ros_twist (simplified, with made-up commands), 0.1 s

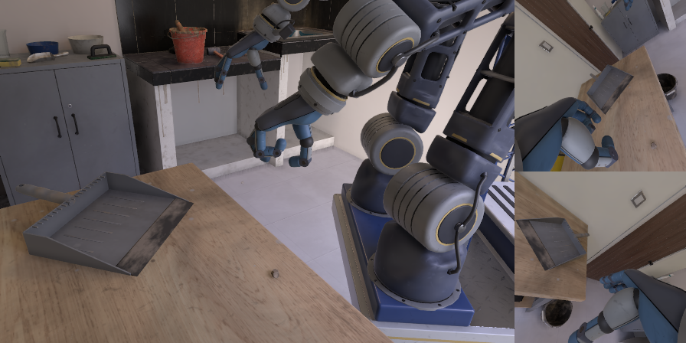R 545 -146 238, 0 0 -100, 100 0 0, 81, tips 13 -10 103, 18 89 104, 3 90 105, -11 90 102. L 457 193 209, 0 0 -100, -97 25 0, 16, tips 13 -20 90, 14 -59 91, 5 -37 63, -9 -34 55. Camera 464 690 451, 4 -89 -45, -100 -6 2

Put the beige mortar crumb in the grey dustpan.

right_twist: {linear: {x: -0.005, y: 0.005, z: -0.084}, angular: {x: 0.00, y: 0.00, z: 0.00}}
right_gripper: {position: 0.081}
right_thumb: {thumb_x: 0.000, thumb_y: 0.000, thumb_z: 0.000}
right_index: {index_x: 0.000, index_y: 0.000, index_z: 0.000}
right_middle: {middle_x: 0.000, middle_y: 0.000, middle_z: 0.000}
right_ring: {ring_x: 0.000, ring_y: 0.000, ring_z: 0.000}
left_twist: {linear: {x: 0.000, y: 0.001, z: -0.085}, angular: {x: 0.00, y: 0.00, z: 0.00}}
left_gripper: {position: 0.016}
left_thumb: {thumb_x: 0.000, thumb_y: 0.000, thumb_z: 0.000}
left_index: {index_x: 0.000, index_y: 0.000, index_z: 0.000}
left_middle: {middle_x: 0.000, middle_y: 0.000, middle_z: 0.000}
left_ring: {ring_x: 0.000, ring_y: 0.000, ring_z: 0.000}
